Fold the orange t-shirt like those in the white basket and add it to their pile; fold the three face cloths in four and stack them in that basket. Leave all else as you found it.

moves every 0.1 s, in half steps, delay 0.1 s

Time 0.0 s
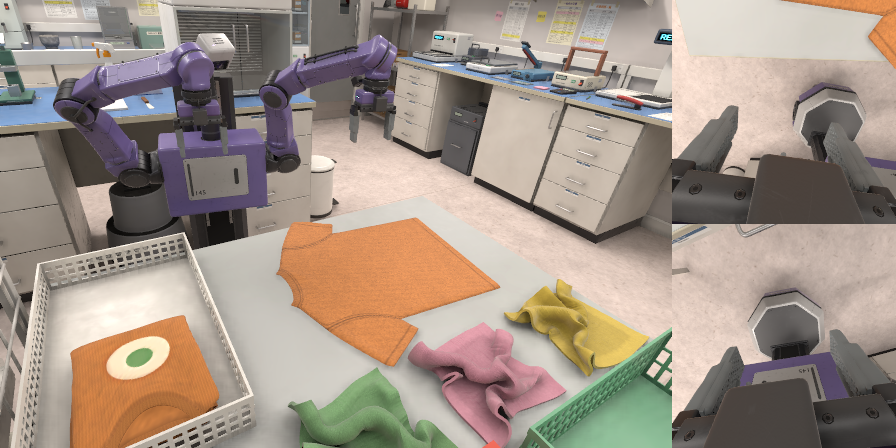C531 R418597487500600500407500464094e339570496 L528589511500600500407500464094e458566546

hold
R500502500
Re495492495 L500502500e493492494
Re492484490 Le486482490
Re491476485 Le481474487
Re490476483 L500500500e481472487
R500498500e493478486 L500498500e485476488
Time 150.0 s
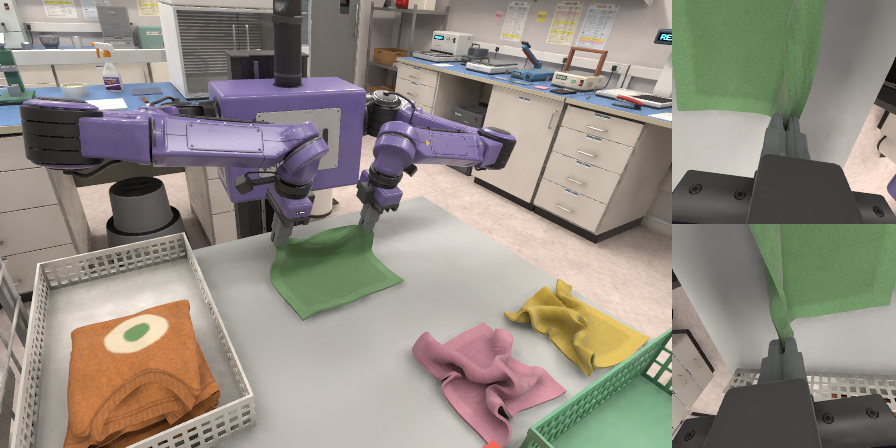C531 R477613409477596518548527417005e409551378 L523619437481596520451473583004e599580476

R519502466507500504500 L515502473
L507500487503500503500
hold
hold
hold
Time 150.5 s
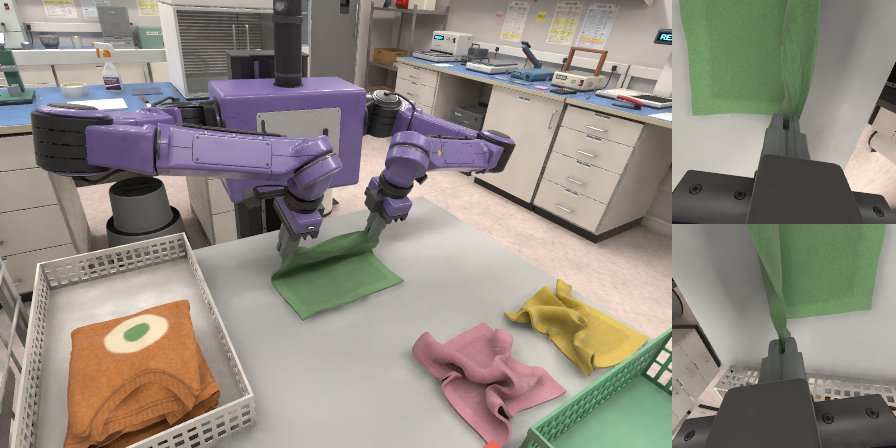C531 R480613404475595521548531418005e412552377 L525619433479595523452469582004e599581476

hold
R506504491504500501500 L504500493504500501500
R513508481505500503500 L510504486507500504500
R521516468511500507500 L516508477513502507500
R525522459515502508500 L522514471514502510500
R528528456516502508500 L524518469516500510500
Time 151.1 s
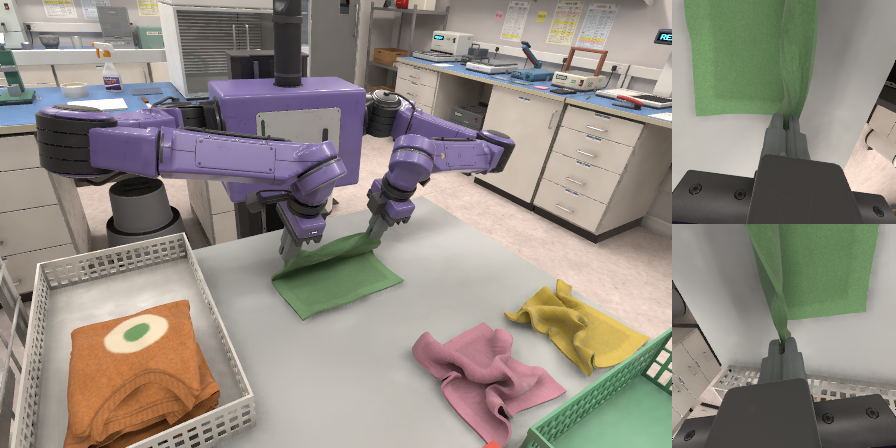C531 R482615401473593525547535419005e415553377 L527620431477593527453465581004e599582474

R528532456516502508500 L523520469516500510500
R525536459515500508500e543532494 L522524471516500508500e489518485
R525540461515500508500e543536494 L522528472516500508500
R522546464515500508500e540538496 L521534474516500508500
R521550466513500507500e546538497 L519538476515500508500
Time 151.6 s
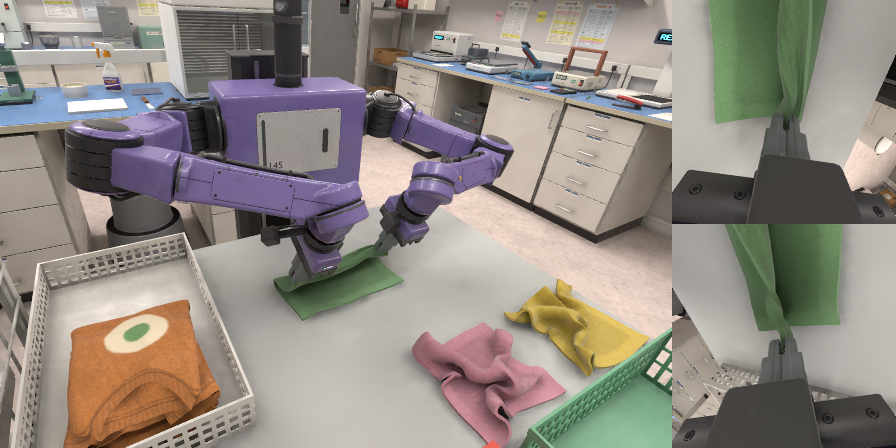C531 R488622392468588536544547424004e424559376 L532625425470588538456453576004e597585472

R518554471513500507500e546536499 L516542477513500507500
R517554475511500507500e537540501 L513544481513500507500
R511546480509500504500 L508538484511500507500
R508536485507500504500 L505530489509500504500
R504522493 L503518495
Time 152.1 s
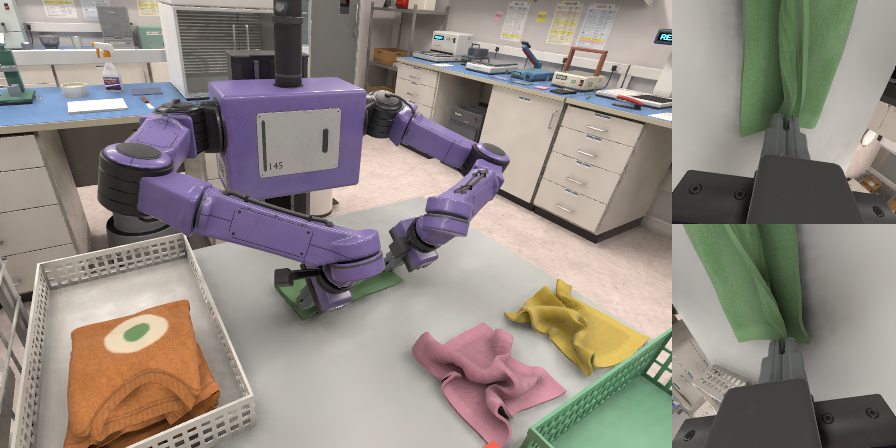C531 R491633387463582543541556428004e432567376 L535633420466582545459443572004e594589469

hold
hold
R500500500
hold
hold
R500498500500500500520 L497500503500500500520
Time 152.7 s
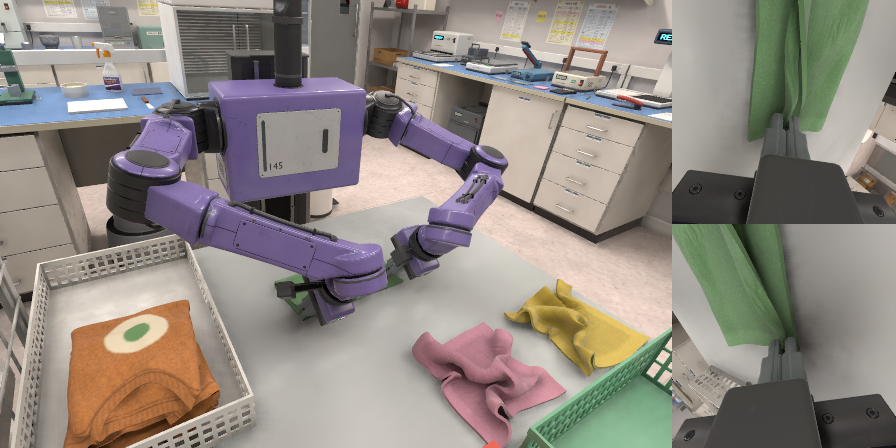C531 R492635386462581544541557429004e433567376 L535634420465581546459442571004e594589468

R500496500 L497498505
R500496500 L497498505
R500496498 L500496500
R508490485497500497500 L508492485496500499500
R515482473493500496503 L516484469493500496500
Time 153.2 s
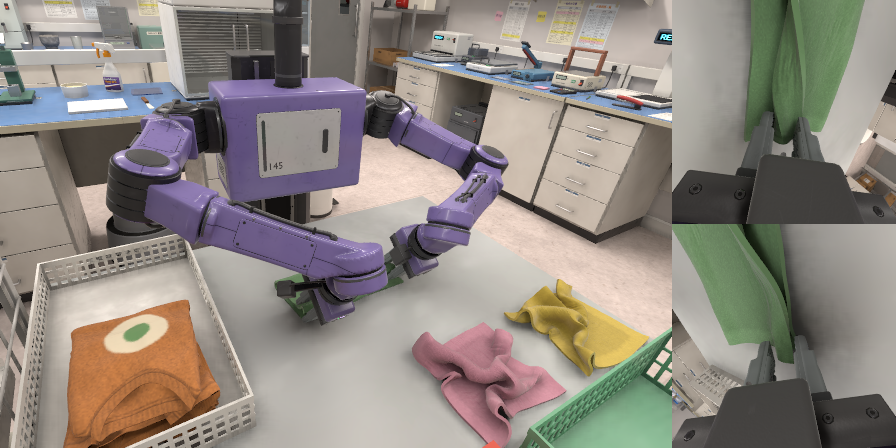C531 R492634386463582544541557429024e433567376 L535634420465582546459443571024e594589468

R520470472489508495500 L525472461487500493500
R520462480485516494504 L529460460484500492504
R517454492485528494500 L531450467482498489500e506474500
R515452504485534494504 L532446473480500489500
R514452510485538494500e465470499 L534446482480500489500
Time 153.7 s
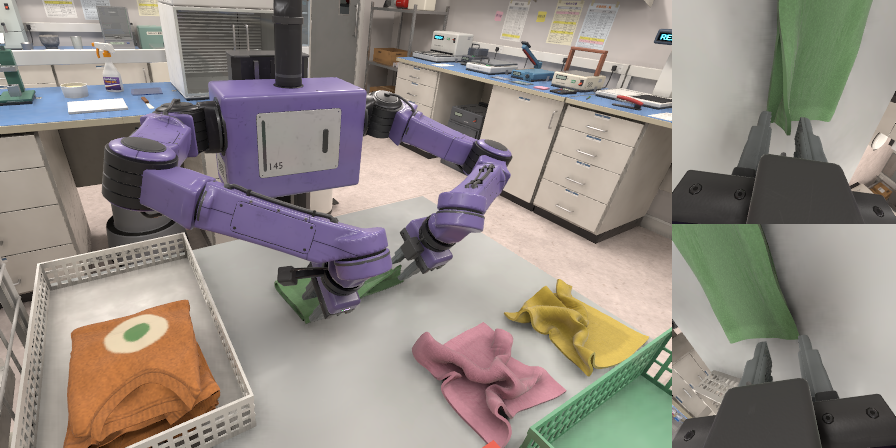C531 R496627382470586540535549420035e432563376 L540627413470587538456452576028e594585467

R515458512485540496505e467476500 L535450484480500489500
R515464512485540496500e471476501 L535456486480500489500
R515472514485540496500 L532462488480500489503
R514482516485540500500 L532470488484500492500
R514490516488540505505 L530476489485500492500
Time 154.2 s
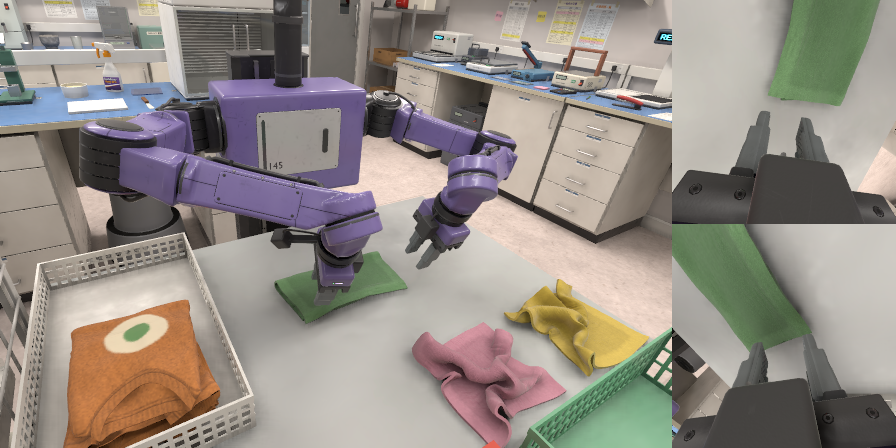C531 R499619385485592536509538408040e425555376 L548617410478595524453468582031e597579470

R514494518489540510500 L532482488489500493500
R513496520491540512503 L530484487489500493500
R513498522491540512500e509482504 L530484487491500494500
R511498521491540512503 L530486489489500493500
R512498524491538512500 L530486489489500493500
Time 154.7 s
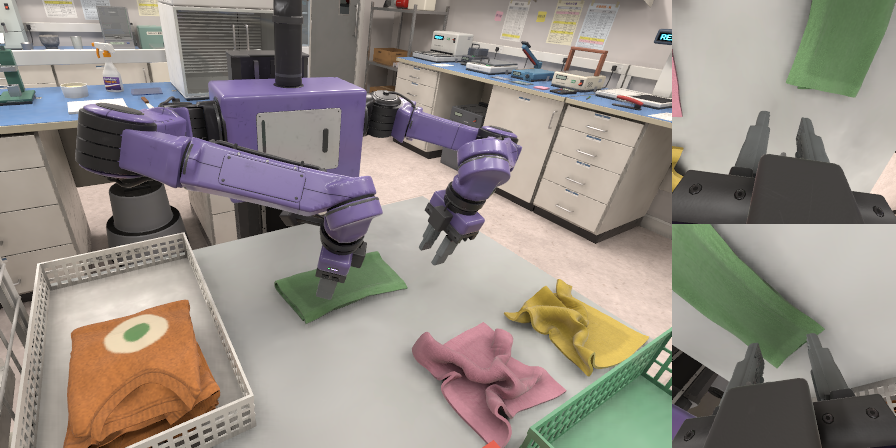C531 R501618388487593533482531407051e426551377 L554614407482597517451476584031e598577472

R512496524491540512500 L528488489489500495500
R514498526490540514500 L528488489491500496500
R513498528490540514505 L529488491491500496500
R513498530491540512500e518476511 L529488491489500493500
R512498532491540512503e516478510 L529490491489500493503
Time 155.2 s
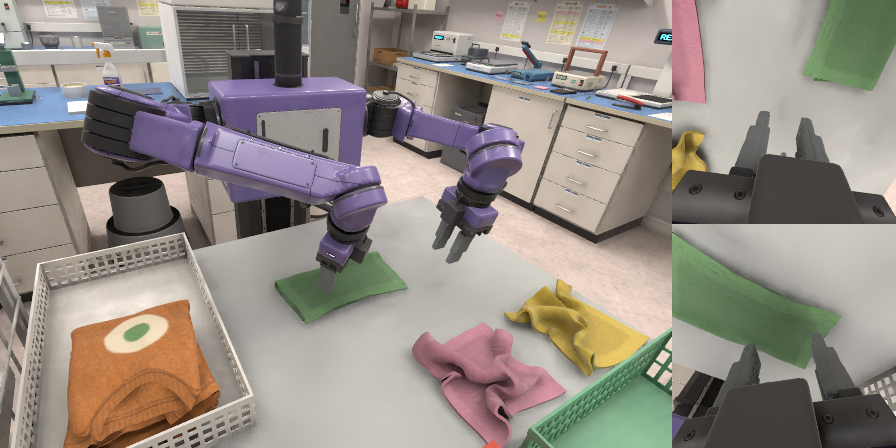C531 R504618394488595530451520415056e430545379 L561611405486599509450485586031e600576475

R512498532491540512500 L527492490489500493500
R514498533491540512503 L527494490489500493500e502510509
R514500535491538512500 L527494492489500495500
R513498536490538514503 L527496492491500496500
R513500538490540514500 L526494494491500496500
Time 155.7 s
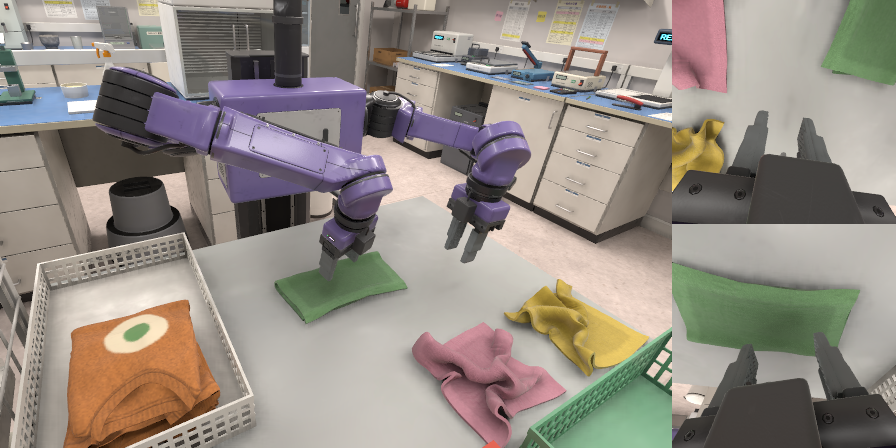C531 R507618401487595527430511430065e433541382 L566610403490599503450493586034e600577477

R513498538491538512500e528472520 L526496494491500494500
R512500532491532510500e523478516 L522498495491500494500
R510500525494524507500 L516500496
R506500516497516505500
R502500507498508501500 L504500499498500500500
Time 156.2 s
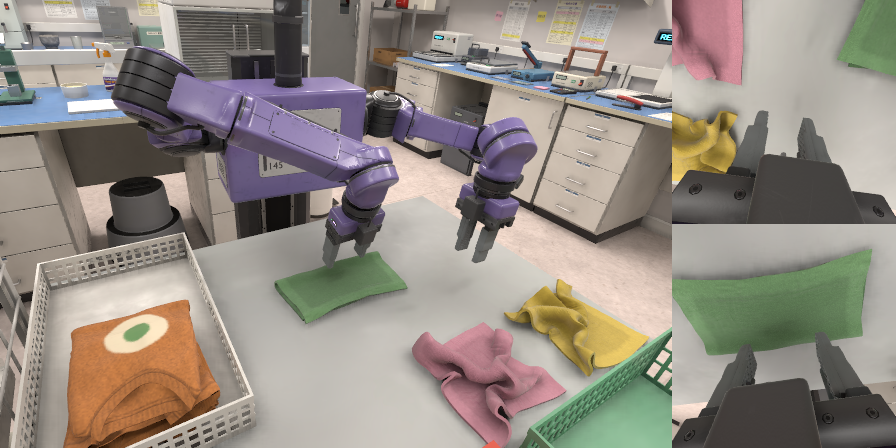C531 R509618407486596524415500448065e439535386 L570609402494600497450499587034e601578479

hold
L500500500
hold
hold
R500510506
R498524514
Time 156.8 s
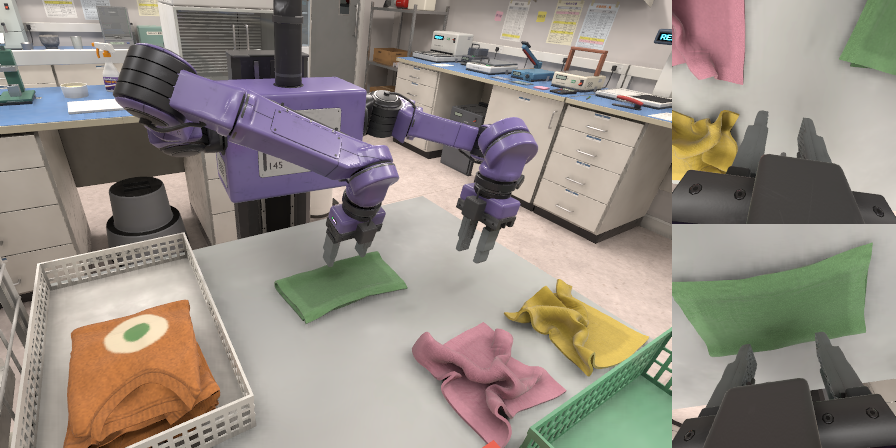C531 R510618408486596523414500450065e439534386 L571609402494600497450500587034e601578480

R499542520
R499554518
R499564512e517532490
R500564506e516538487
R499556504e513534489
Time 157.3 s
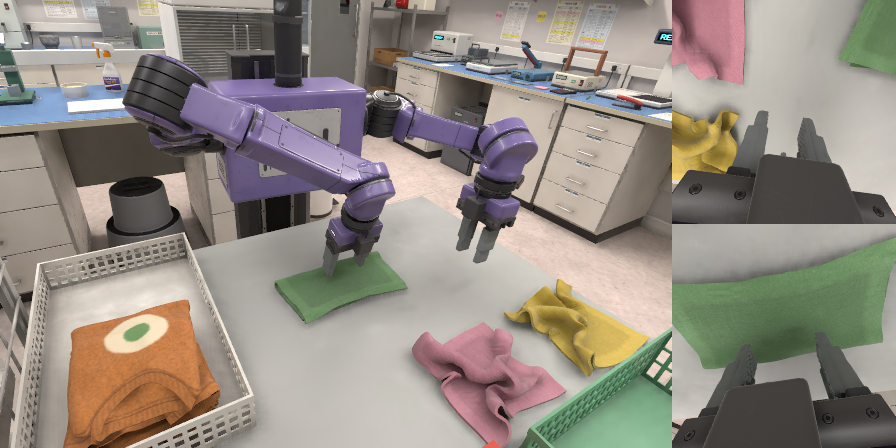C531 R509627411486596524414500450065e442537386 L571609402494600497450500587034e601578480

R500544502
R500526500
hold
hold
hold
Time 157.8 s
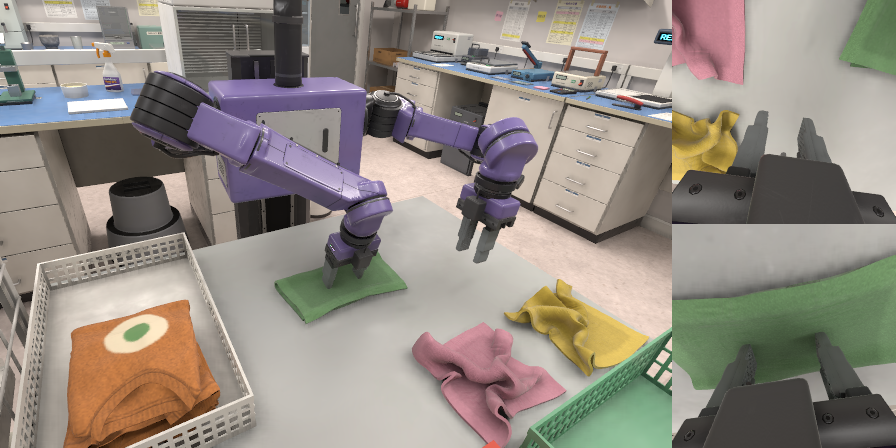C531 R510635411486596524414500450065e444542384 L571609402494600497450500587034e601578480

hold
R498502501
R498506501
R498508501
R500508502
R500508502
R500508502
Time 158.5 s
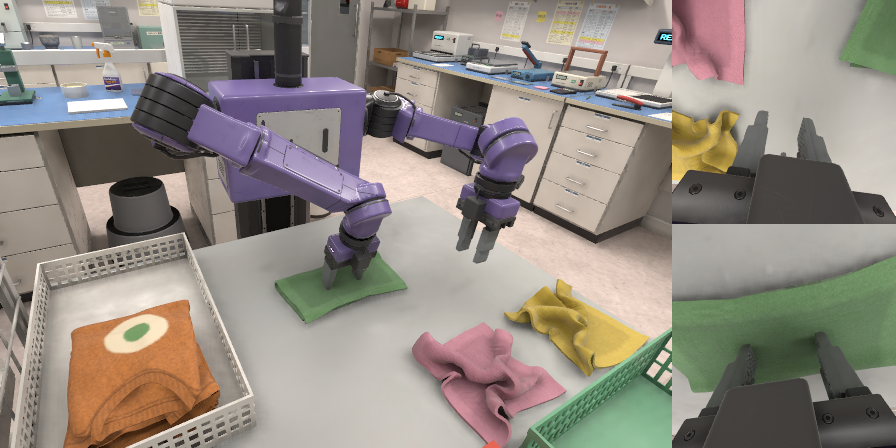C531 R509636411486596523414500450066e445542384 L571609402494600497450500587034e601578480

R499508504
R497508503502500500500
hold
R498504501502500500490
hold
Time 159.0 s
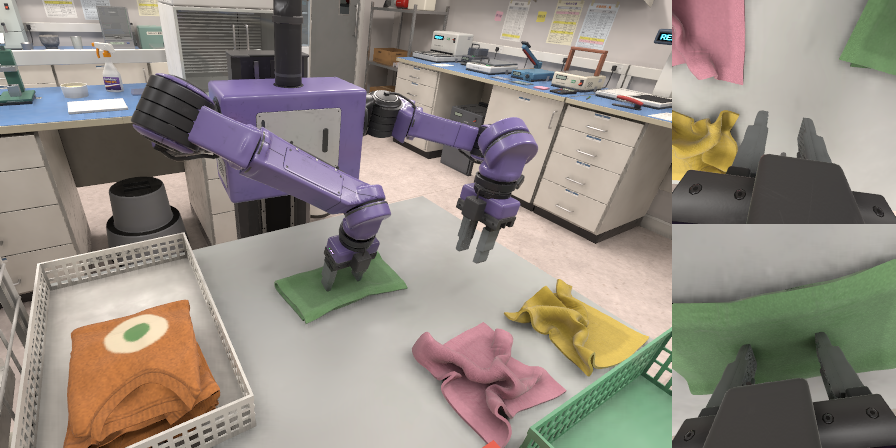C531 R509636411486596524414500450064e445543384 L571609402494600497450500587034e601578480

hold
R500506502
R500506502500500500490
hold
R498506501500500500497
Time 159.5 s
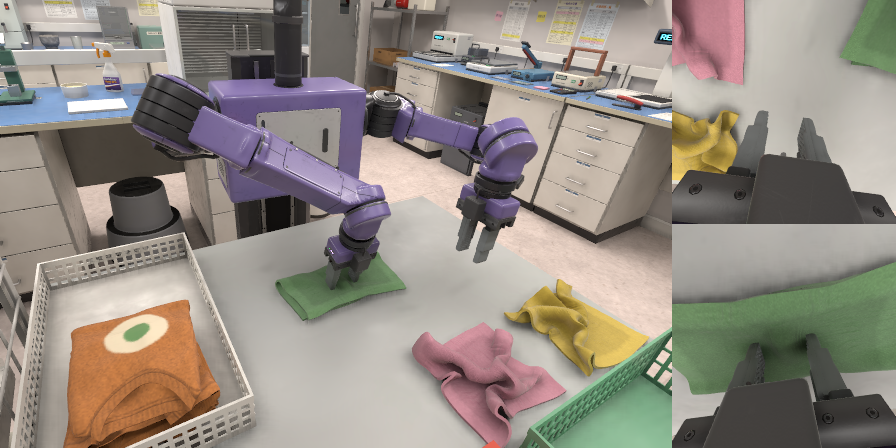C531 R509637412487596524414500450047e445543384 L571609402494600497450500587034e601578480

hold
R498504501502500500490
hold
R498506501501500502490
hold
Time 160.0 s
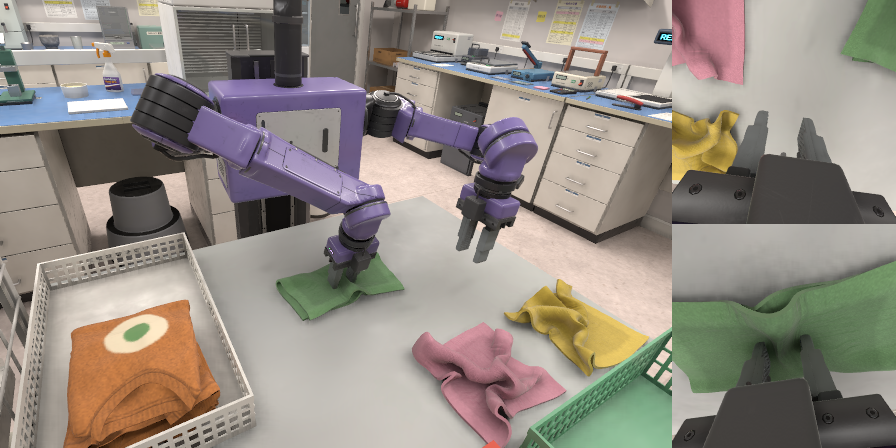C531 R509637412487596524414501450026e445543384 L571609402494600497450500587034e601578480

R498506501500500502497
R498506500500500500500
R498506500500500500490
hold
R498506500500500500496
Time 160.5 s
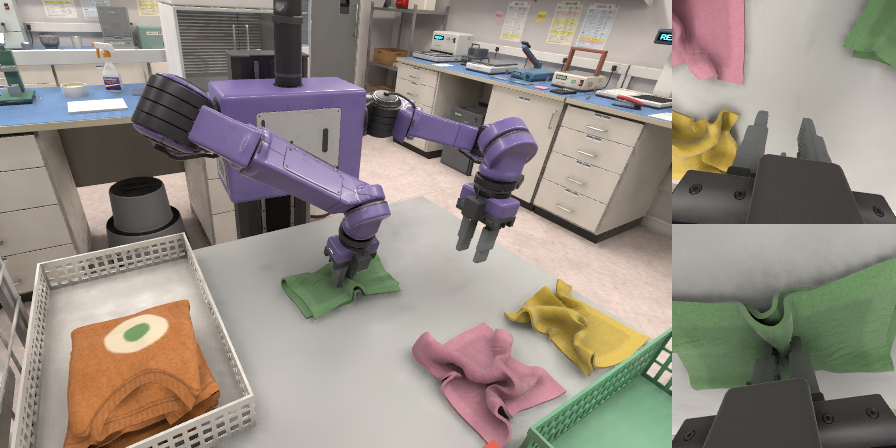C531 R509636412486596524414500450016e445543384 L571609402494600497450500587034e601578480

hold
R500506502500500500493
R500506502500500500493
R500506500500500500495
R500506500500500500495
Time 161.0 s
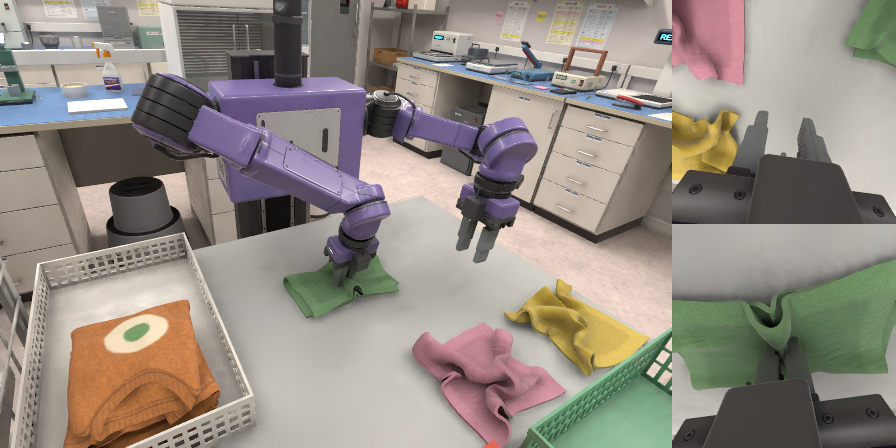C531 R509636412486596524414500450009e445543384 L571609402494600497450500587034e601578480

hold
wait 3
R498490500
R498472501
R498448501
R498428501e479466509
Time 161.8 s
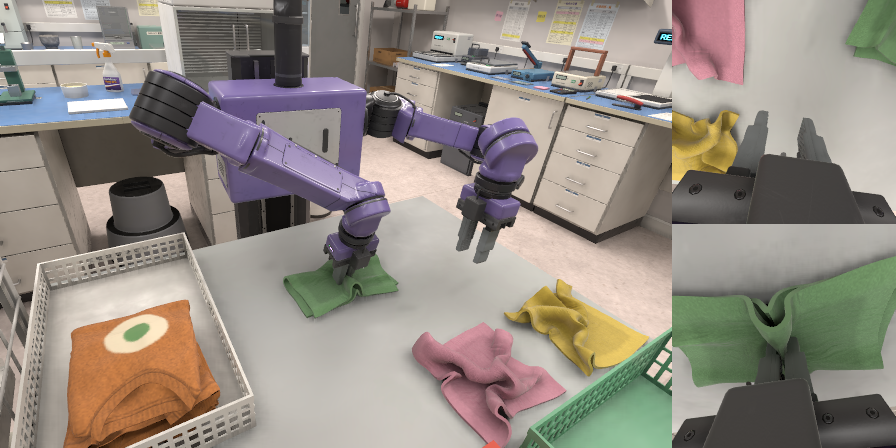C531 R509633412487596524414500449009e444540385 L571609402494600497450500587034e601578480

R496418501
R494416500501502502500
R489416501
R484414500e465460514
R475414502e458462512
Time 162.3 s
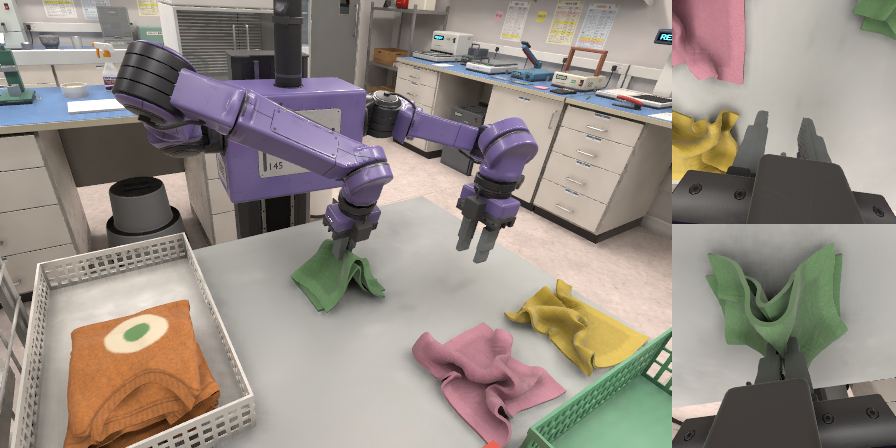C531 R508617412486596524413500450009e439533387 L571609402494600497450500587034e601578480

R467414500
R457422499
R453430498
R449442499
R445450498e437482511
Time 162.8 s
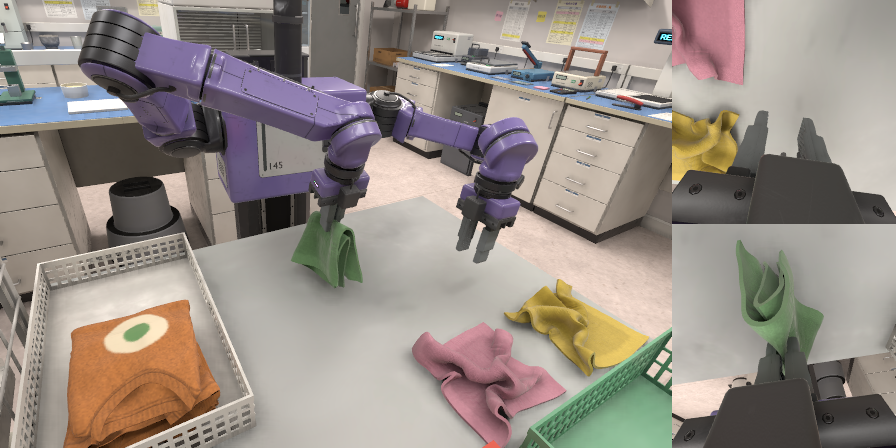C531 R500601412487596524413500450009e428525390 L571609402494600497450500587034e601578480

R437458496e430490509
R427464494e421494509
R420470492e415498511
R416476491
R424484491
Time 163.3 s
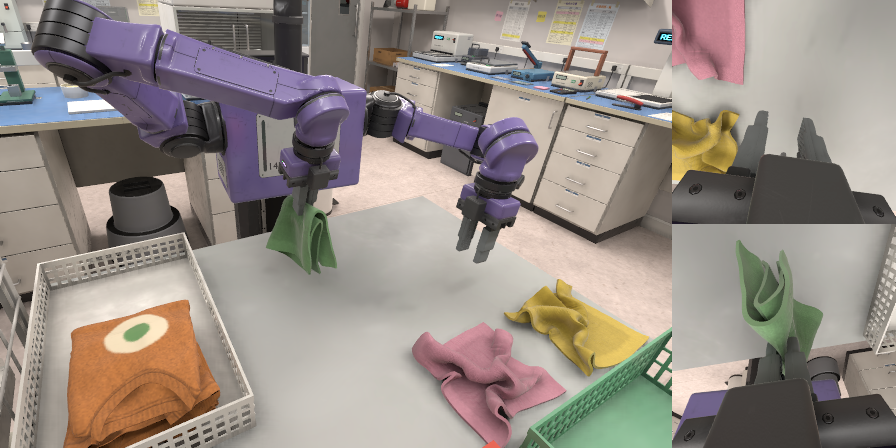C531 R486593411487596524413500450009e413523392 L571609402494600497450500587034e601578480

R440490493
R464496497
hold
hold
hold
